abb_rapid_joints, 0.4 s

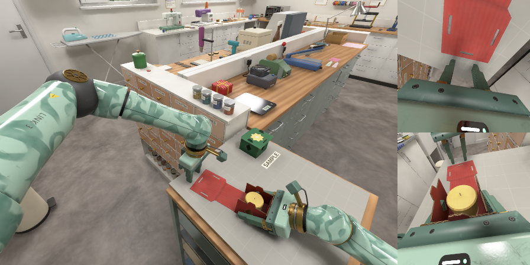R joints 53 35 -76 94 -84 30 -64, 469 13 34, 16 89 -43, 98 -18 0, 80. L joints 102 33 -122 92 112 -76 160, 505 214 31, 1 8 -100, -99 17 0, 40. Torso joints 339. Base. Camera 144 35 537, 72 32 -62, 40 -91 0
T_ROB_R: MoveAbsJ [53.4,34.9,-75.8,94.2,-84.0,30.5,-64.0], vmax, fine, tool0;
T_ROB_R: g_MoveTo 80.3;
T_ROB_L: MoveAbsJ [102.1,33.0,-122.2,91.8,111.7,-75.6,159.7], vmax, fine, tool0;
T_ROB_L: g_MoveTo 39.8;
Set_torso [338.6];
Set_base [0.0,0.0,0.0];

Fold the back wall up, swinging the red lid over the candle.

T_ROB_R: MoveAbsJ [53.4,34.9,-76.0,94.4,-84.3,30.2,-63.6], vmax, fine, tool0;
T_ROB_R: g_MoveTo 77.3;
T_ROB_L: MoveAbsJ [101.8,32.9,-122.1,91.5,111.8,-75.5,159.5], vmax, fine, tool0;
T_ROB_L: g_MoveTo 39.9;
Set_base [0.0,-0.1,0.0];
